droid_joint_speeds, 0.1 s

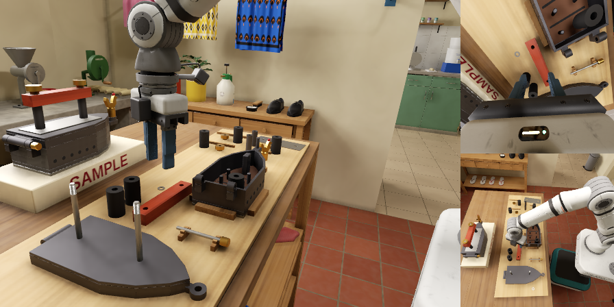R joints -19 34 94 0 52 -64, 601 185 930, 1 0 -100, -99 12 -1, 44. Torso joints 472. Camera 175 529 1139, 57 -75 -34, -78 -62 5

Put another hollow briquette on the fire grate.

[-0.07, 0.32, -0.53, -0.01, 0.23, 0.08, 0.60, 0.000]
